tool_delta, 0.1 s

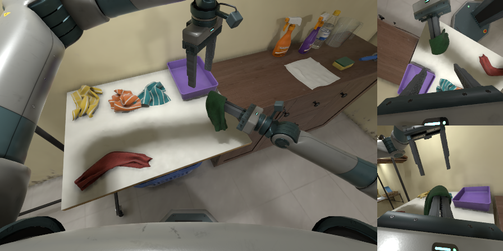R 92 451 413, -83 -2 56, 51 37 77, 4. L 39 366 449, 0 100 0, -56 0 -83, 89. Base. Head 0 56. Camera 1444, 0 83 56, 100 0 0

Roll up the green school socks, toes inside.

R498501500498496523497 L501500502 B500500500 E500500
